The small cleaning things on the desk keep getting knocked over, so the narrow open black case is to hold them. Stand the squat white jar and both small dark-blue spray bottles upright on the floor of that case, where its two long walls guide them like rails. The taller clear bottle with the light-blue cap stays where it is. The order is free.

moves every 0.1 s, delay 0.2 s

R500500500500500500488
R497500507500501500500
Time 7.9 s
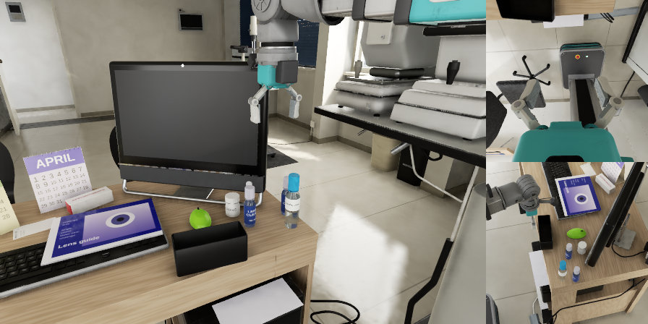C522 R515529381500600500590499543070e531480362

R491500519500504500500
R485500532500506500500
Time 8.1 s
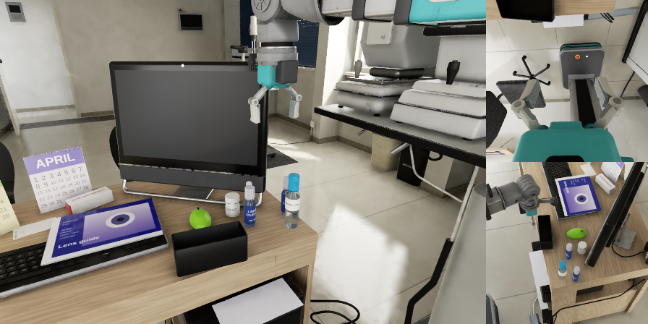C522 R515529381500600500590499543069e531480362

R481500540500508501500
R479500544500509501500
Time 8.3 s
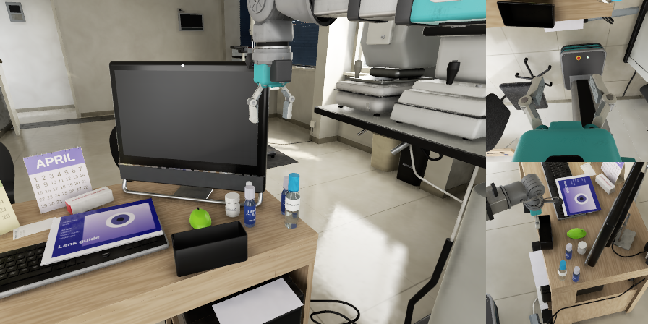C522 R513529387500600500592499540058e529480365

R479500546500509500500
R479500546500509500500
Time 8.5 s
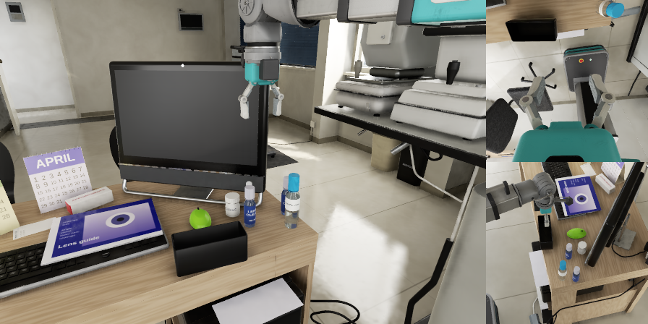C522 R509529396500600500594500534058e525480374

R478500546500509500500
R479500545500509500500
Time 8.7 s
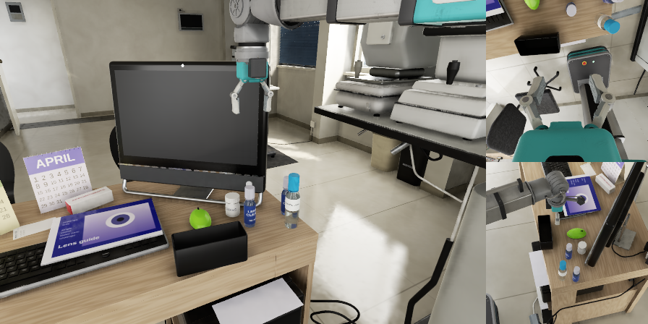C522 R504529407500600500596500527058e520480384

R479500545500509500500
R482500539501507500500
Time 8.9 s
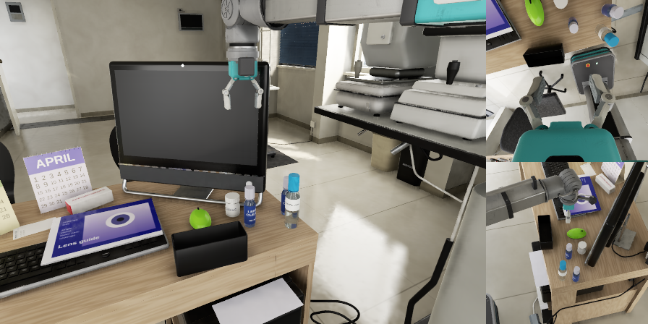C522 R499529417500600500598500521058e515480394

R487500528501505500500
R493499515500503500500
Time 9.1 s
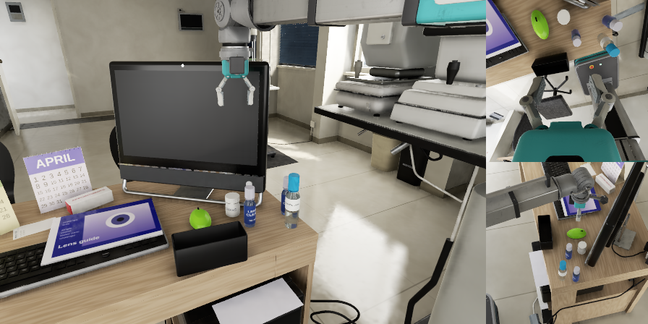C522 R495529427500600499599500514058e510480404

R497499506
hold
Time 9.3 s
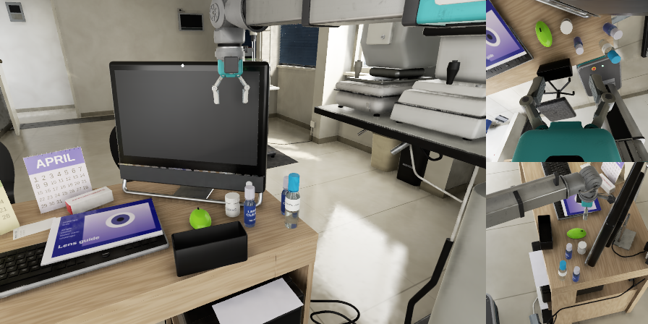C522 R493529432500600500599500511058e507480410

hold
hold
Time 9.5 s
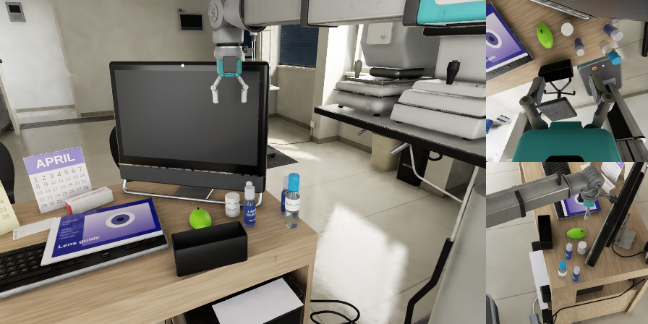C522 R492529433500600499599500510058e506480412

R500501500
R500504500e500505499
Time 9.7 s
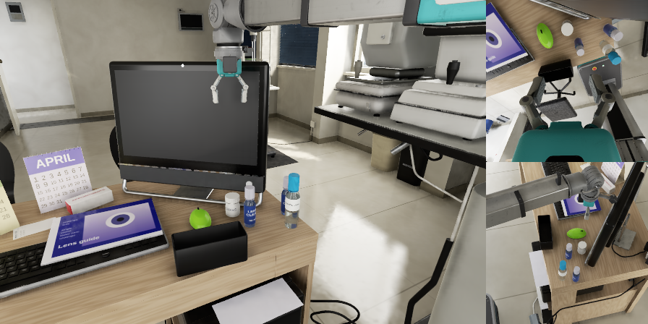C522 R492529433500600500599500510058e506480412

R500509500e500510499
R500514500e500515499
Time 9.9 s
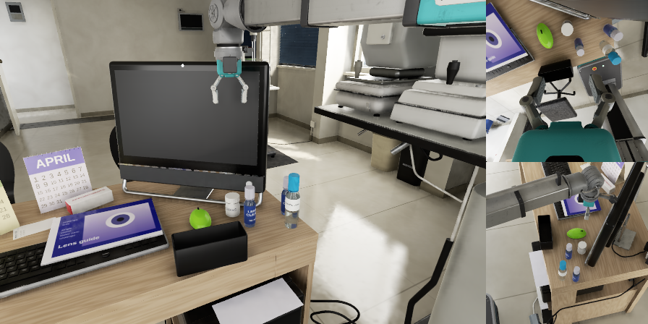C522 R492529433500600500599500511058e506480412

R500519500e500518499
R500523499e500521499
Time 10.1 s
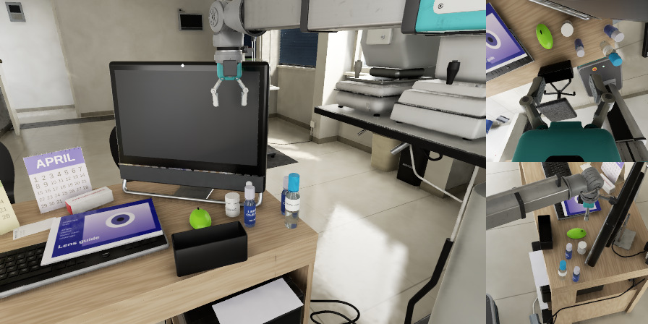C522 R492532433500600500599500511058e506482412

R500526499e500522499
R500528500e500522499
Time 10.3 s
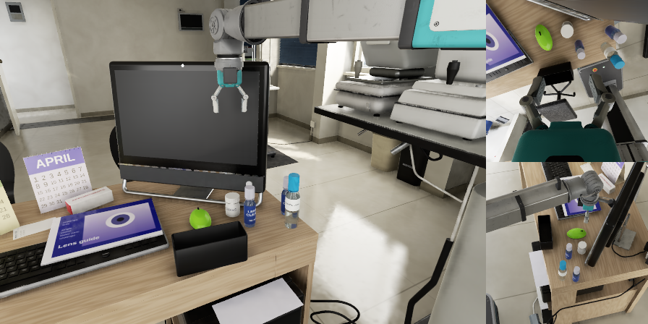C522 R492536433500600500599500511058e506486412

R500528500e500522500
R501527500e500521500
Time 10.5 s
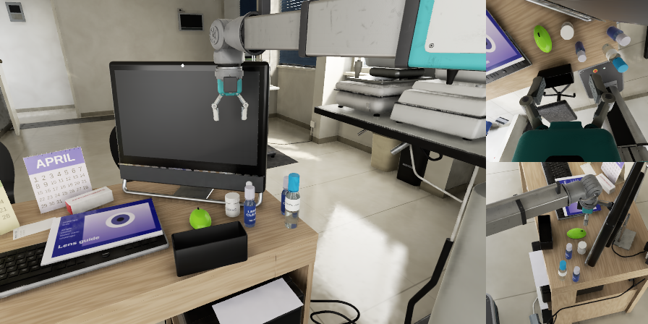C522 R492541432500600500599500511058e506491412

R501529500e500522500
R500528500e500522500
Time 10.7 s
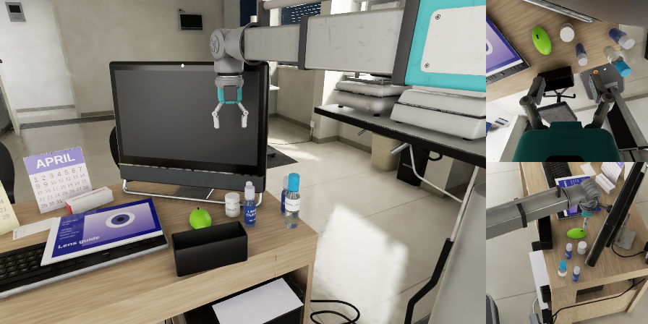C522 R492546433500600500599500511058e506496412

R500528500e500522500
R500528500e500522500
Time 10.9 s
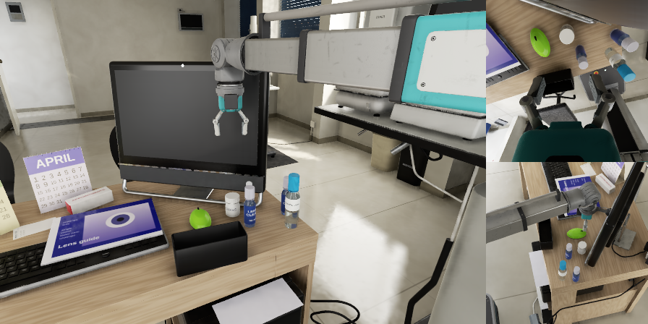C522 R492551433500600500599500511058e506501412

R500528500e500521500
R500528500e500522500
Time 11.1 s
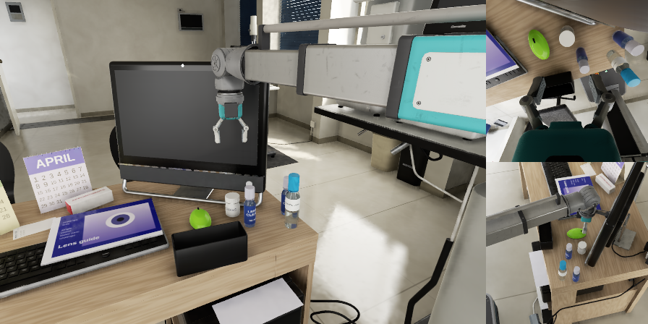C522 R492556433500600500599500511058e506506412

R500527500e500522499
R500529500e500521499
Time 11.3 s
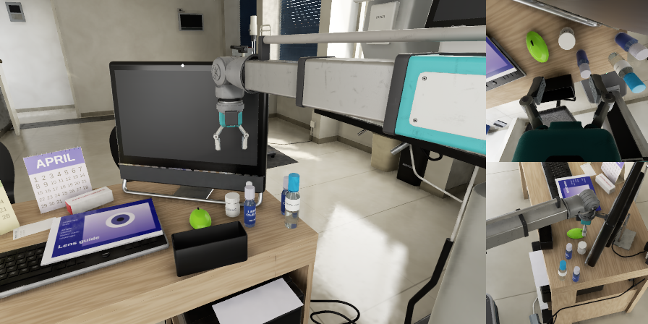C522 R492561433500600500599500511058e506511412

R500528500e500522499
R500529500e500521499
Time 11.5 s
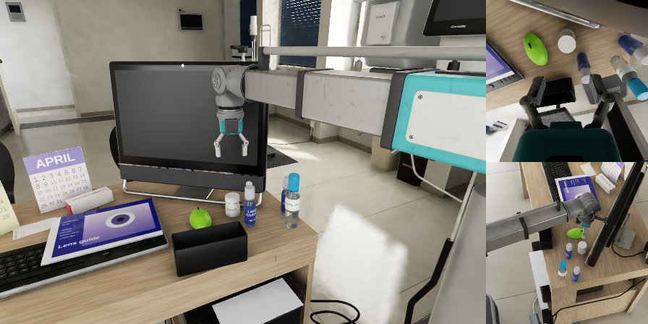C522 R492566433500600500599500511058e506516412

R500527500e500521499
R500528500e500522499
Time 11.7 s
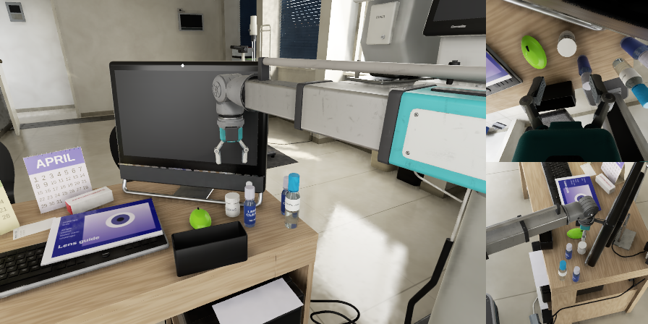C522 R492571433500600500599500511058e506521412

R500529500e500522499
R500528500e500522499
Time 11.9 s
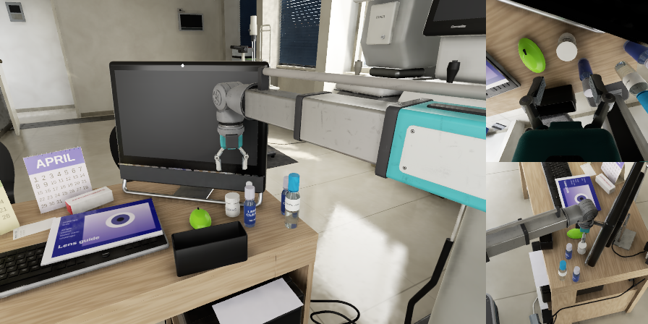C522 R492576433500600500599500511058e506526412

R500528500e500522499
R500526500e500522499
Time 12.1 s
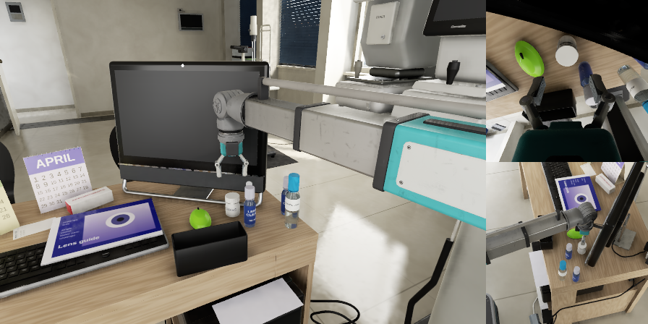C522 R492581433500600500599500511058e506531412

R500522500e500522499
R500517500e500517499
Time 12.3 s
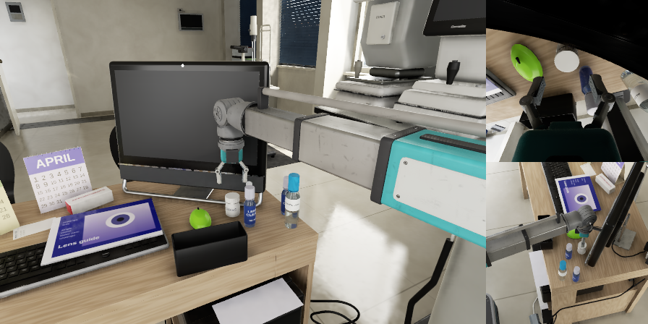C522 R492586433500600500599500511058e506536412

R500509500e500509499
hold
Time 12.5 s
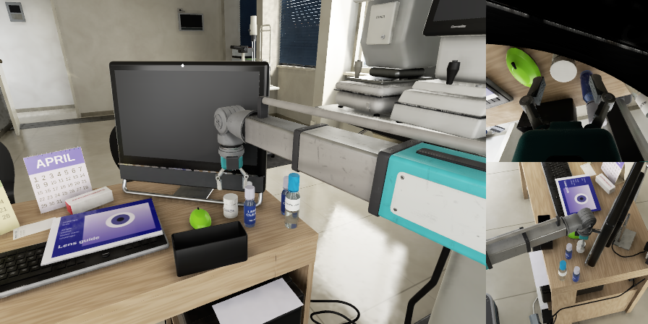C522 R492591433500600500599500511058e506541412

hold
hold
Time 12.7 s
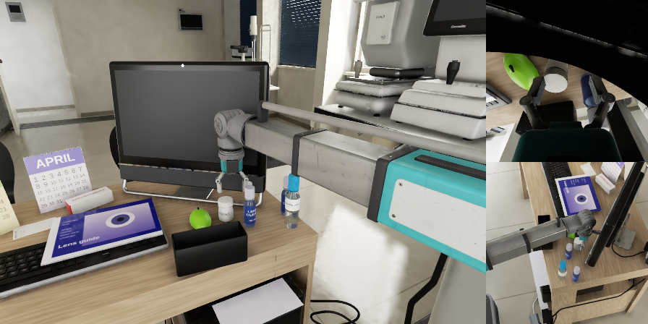C522 R492592433500600500599500511058e506544412

hold
R495500493
R490500486
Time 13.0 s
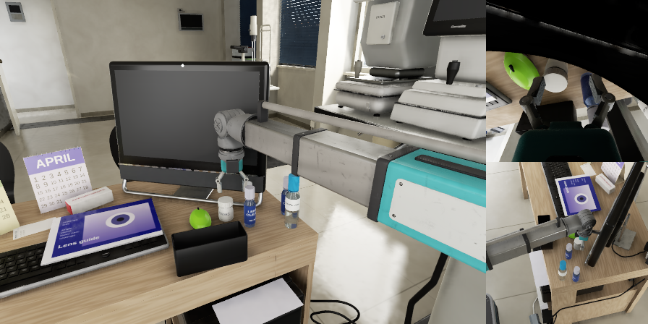C522 R492592433500600500599500511058e506543412

R489500485
R492500488
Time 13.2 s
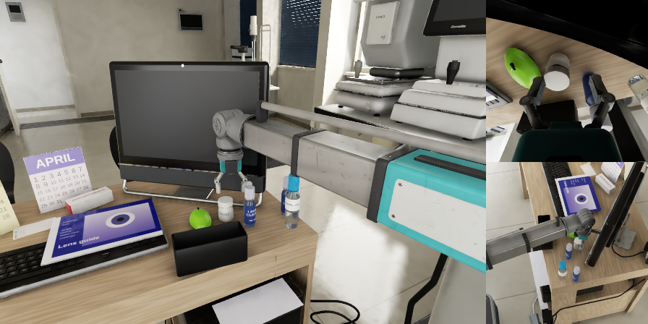C522 R491592431500600500599500510058e505543411

R495500494
R498500498
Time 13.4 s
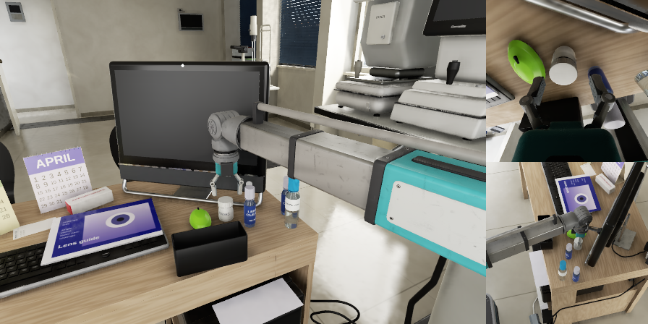C522 R488592428500600500599500511058e503543408

hold
hold
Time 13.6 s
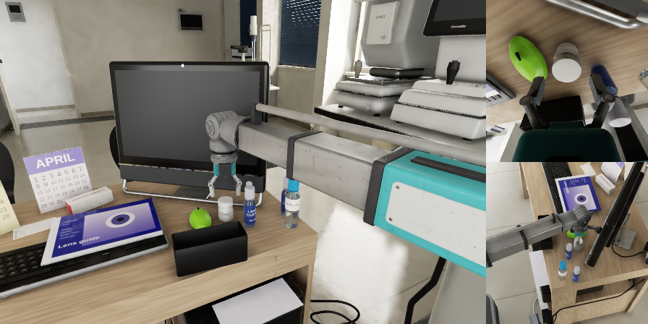C522 R488592427500600500599500511058e502543406

R500502500
R500509500e500509499
R500517500e500517499
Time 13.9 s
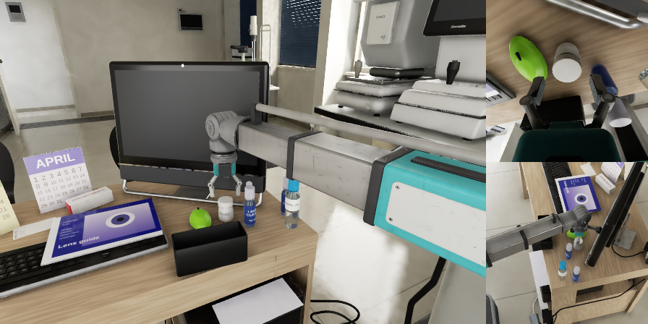C522 R488592427500600500599500511058e502543406

R500520500e500521499
R500518500e500518499
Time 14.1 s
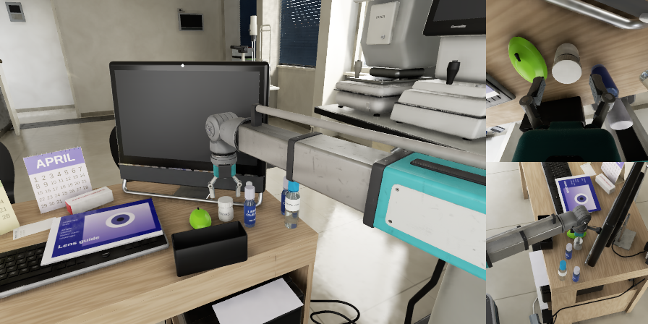C522 R488594427500600500599500511058e502545406

R500510500e500511499
R500503500
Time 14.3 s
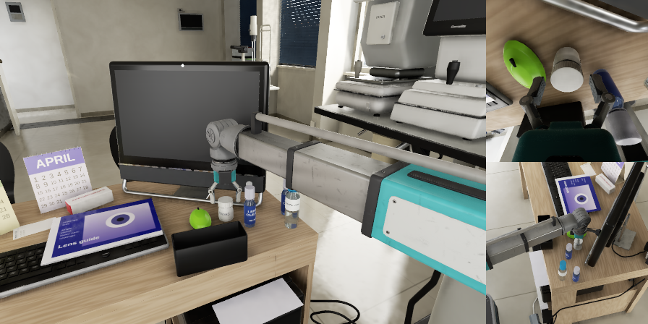C522 R488598427500600500599500511058e502550406

hold
hold
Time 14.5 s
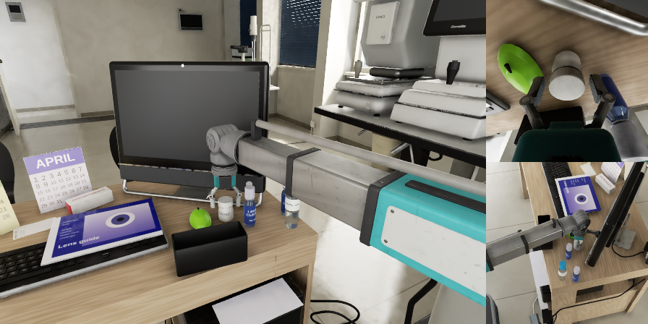C522 R488601427500600500599500511058e502552406

hold
R500500500500500500472
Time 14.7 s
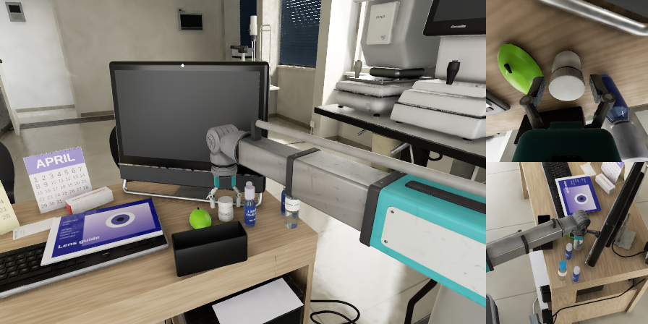C522 R488601427500600500599500511058e502552406

hold
hold
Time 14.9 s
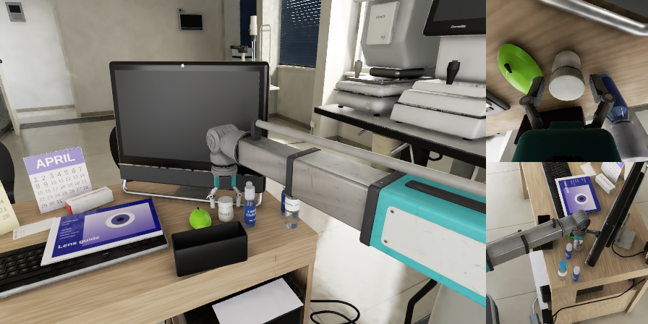C522 R488601427500600500599500511058e502552406

hold
hold
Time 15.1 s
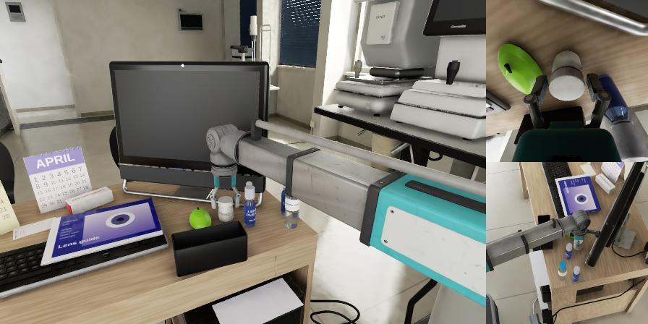C522 R488601427500600500599500511048e502552406

hold
hold
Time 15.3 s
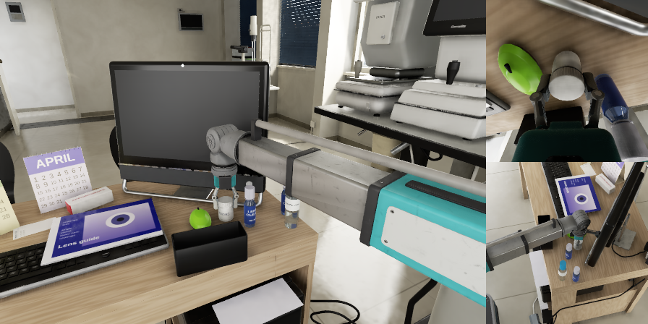C522 R488601427500600500599500511040e502552406

hold
hold
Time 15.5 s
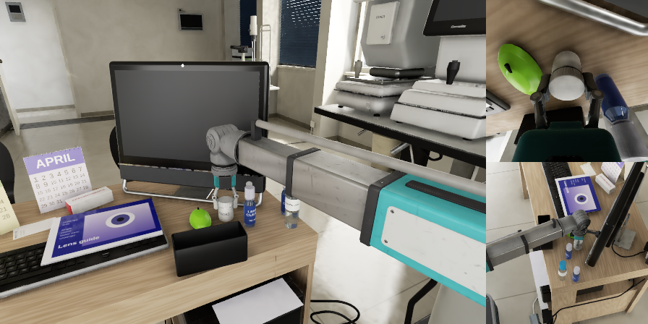C522 R488601427500600500599500511040e502552406

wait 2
R500495500e500495499
R500487500e500487499
R501479499e500481499
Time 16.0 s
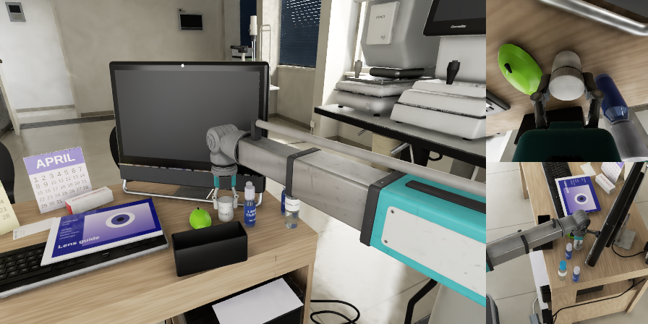C522 R488601427500600500599500511040e502552406

R500473499e500478499
R500471500e500478500
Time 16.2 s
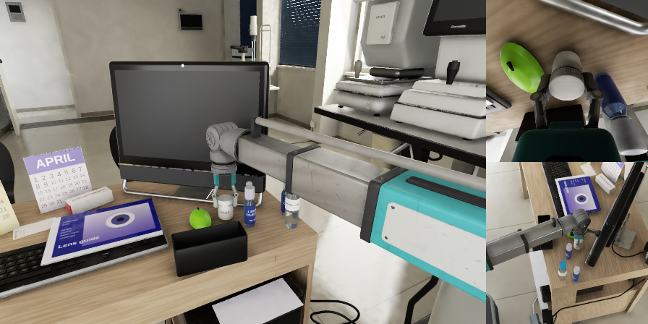C522 R488599427500600500599500511040e502550406

R500471500e500478500
R500472500e500479500
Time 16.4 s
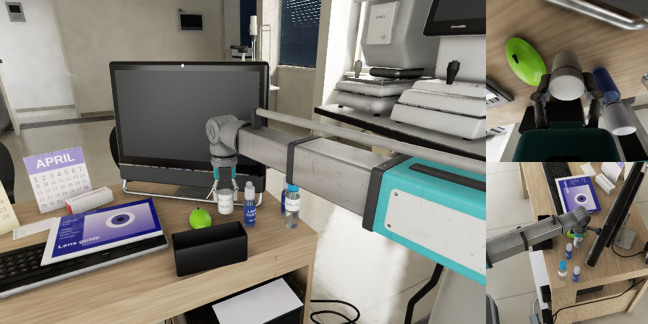C522 R488593426500600500599500511040e502545406

R500472500e500478500
R500476500e500478500
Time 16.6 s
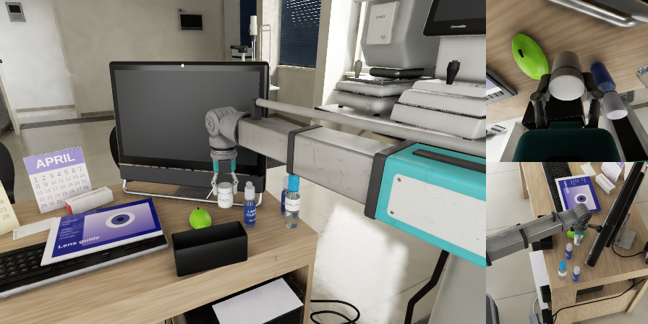C522 R488588426500600500599500511040e502540406

R500483500e500484499
hold
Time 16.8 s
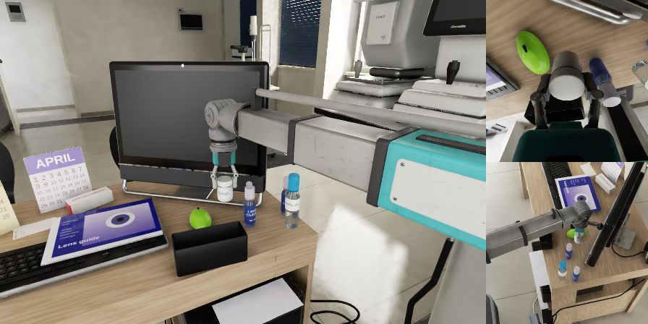C522 R488583426500600500599500511040e502535406

hold
hold
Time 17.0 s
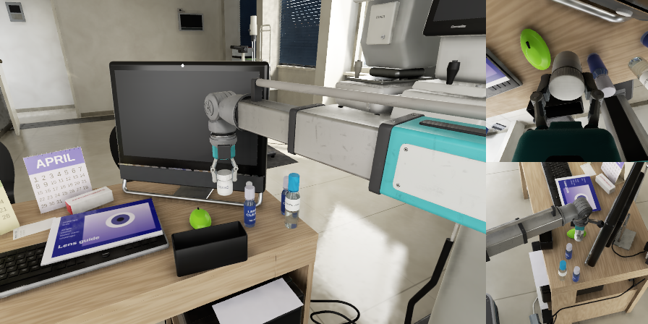C522 R488579426500600500599500511040e502530406

hold
R499500488500498500500
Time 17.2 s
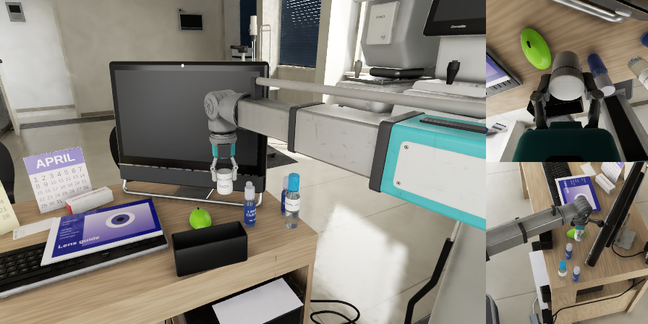C522 R488579427500600500599500511040e502530406

R497500474500496500500
R496500461501494500500
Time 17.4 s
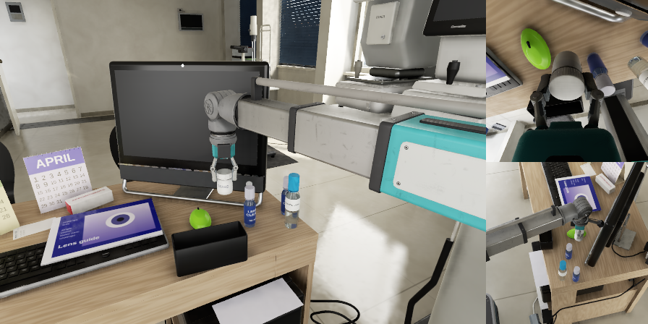C522 R488579427500600500599500511040e502530406

R495500455500493500500
R494500451500493500500
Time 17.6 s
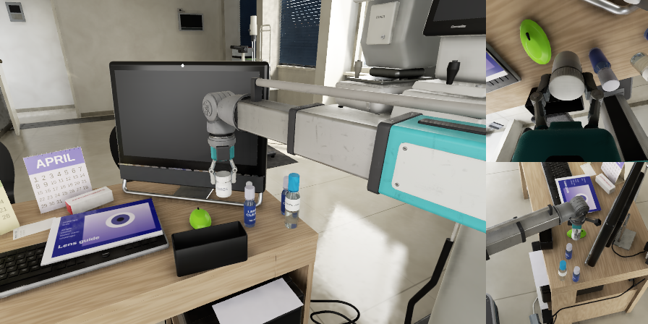C522 R487579421500600500599500514040e502530401

R494499451500493500500
R494499451499493500500
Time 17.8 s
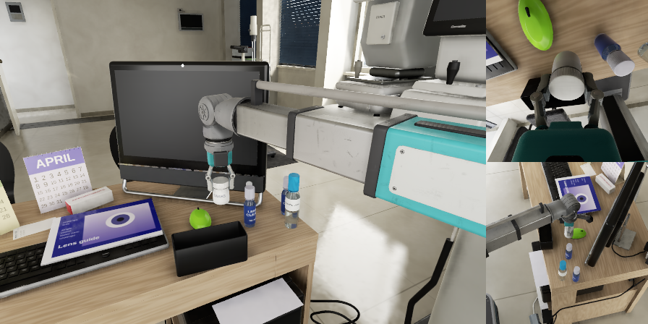C522 R485579411500600500598500519040e501531392

R494500453499493500500
R495500463499494500500
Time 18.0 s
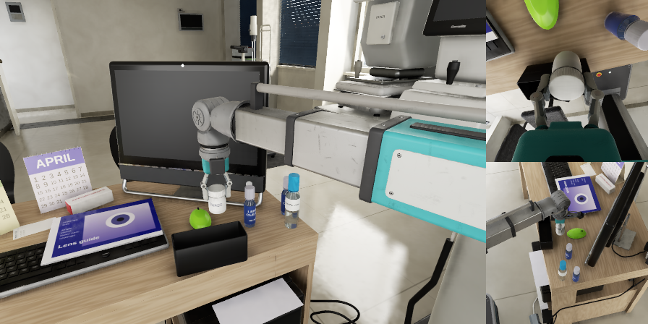C522 R484579400500600501597500524040e501531381

R497500475500496501500
R498500488500498501500
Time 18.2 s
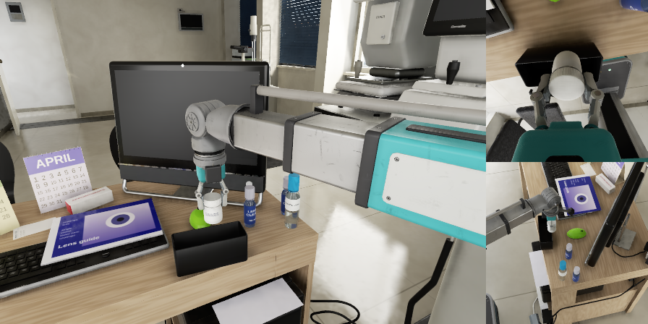C522 R482579390500600500596499529040e500531372

hold
hold
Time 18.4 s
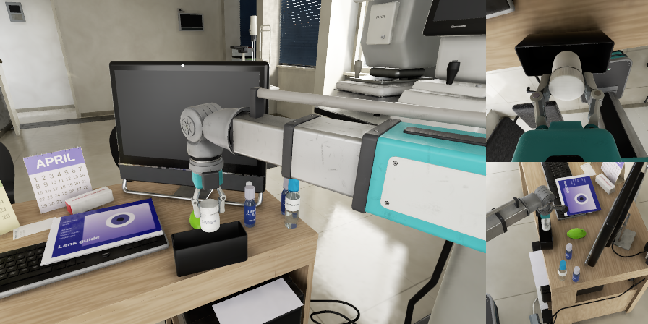C522 R482579384500600500595500532040e500531367

hold
R501500500
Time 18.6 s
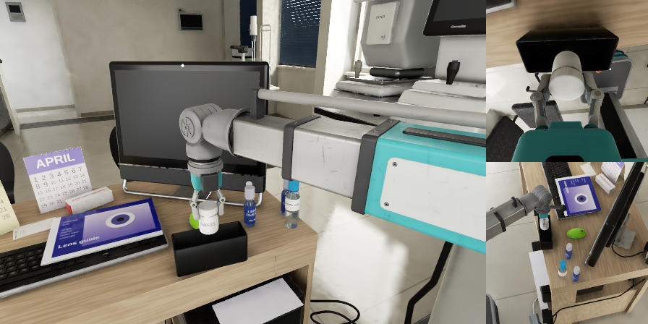C522 R481579383500600500594500533040e500531366

R501504500e500504500
R500512500e499512500
